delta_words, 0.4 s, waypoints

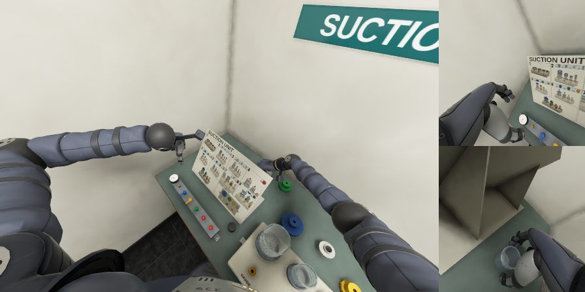R 241 732 454, 0 100 0, -82 0 57, 60, tips 15 9 125, 24 84 126, 6 84 125, -10 40 66, -22 39 60. L -155 459 388, 0 100 0, 16 0 -99, 64, tips 15 -7 125, 24 -86 125, 6 -86 125, -10 -41 66, -21 -39 60. Base. Camera 1541, 0 73 68, 100 0 0

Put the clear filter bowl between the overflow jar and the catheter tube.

R right 0 close 14t500507500i500492500m500492500r500500500l500500500 L right 0 close 1t500500500i500500500m500500500r500500500l501500500 B500500500
